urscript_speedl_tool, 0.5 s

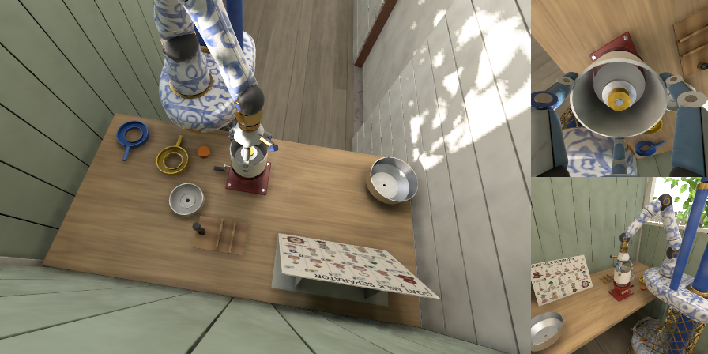R -11 717 398, 0 100 1, -92 0 -40, 122, tips 0 -70 148, 59 34 148, -60 34 148. Base. Camera 942, 6 92 39, 100 -6 0

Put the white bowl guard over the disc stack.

speedl(in_tool([0.001, 0.002, 0.068, 0.00, 0.00, 0.00]), a=5)
rq_move(64)
set_thumb([-0.002, 0.002, 0.000])
set_index([0.002, 0.000, 0.000])
set_middle([-0.002, -0.001, 0.000])
set_base([0.000, 0.000, 0.000])
